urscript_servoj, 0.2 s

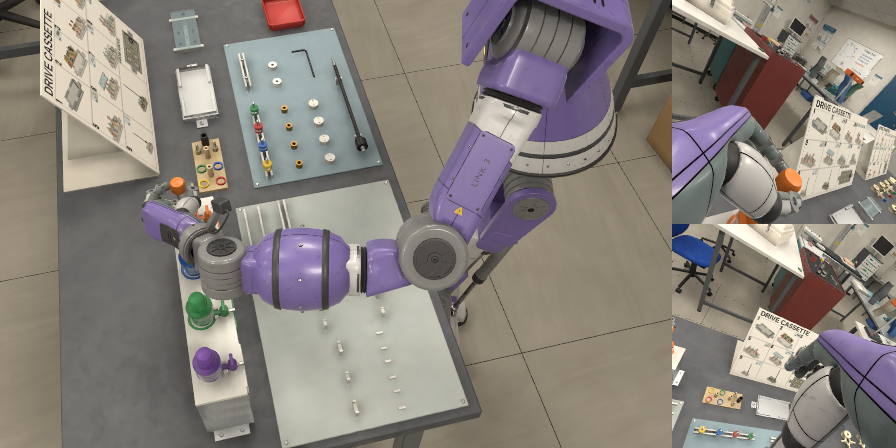R joints 119 24 -78 123 -100 103 -84, 355 3 480, 0 0 -100, 100 0 0, 96, tips 15 -12 123, 21 106 124, 4 106 125, -13 107 122. L joints 29 42 -9 71 110 -54 0, 522 269 225, 7 -92 -38, -100 -8 1, 10, tips 16 -30 124, 15 -65 125, 6 -45 62, -10 -43 56. Torso joints 532. Base. Camera 191 944 1141, 6 -57 -82, -99 -11 0
servoj([2.0839, 0.4251, -1.3528, 2.1493, -1.7455, 1.7933, -1.4671]) # right
rq_move(0) # right
set_thumb([0.015, -0.012, 0.123]) # right
set_index([0.021, 0.106, 0.124]) # right
set_middle([0.004, 0.106, 0.125]) # right
set_ring([-0.013, 0.107, 0.122]) # right
servoj([0.5072, 0.7331, -0.1655, 1.2478, 1.9210, -0.9409, 0.0007]) # left
rq_move(229) # left
set_thumb([0.016, -0.030, 0.124]) # left
set_index([0.015, -0.065, 0.125]) # left
set_middle([0.006, -0.045, 0.062]) # left
set_ring([-0.010, -0.043, 0.056]) # left
set_torso([0.532])
set_base([0.000, 0.000, 0.0000])

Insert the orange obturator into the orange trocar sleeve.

servoj([0.5134, 0.6744, -0.1602, 1.1374, 1.9275, -0.9615, -0.1133]) # left
rq_move(255) # left
set_thumb([0.018, -0.049, 0.118]) # left
set_index([0.018, -0.048, 0.119]) # left
set_ring([-0.010, -0.044, 0.056]) # left
set_base([0.000, 0.000, 0.0001])
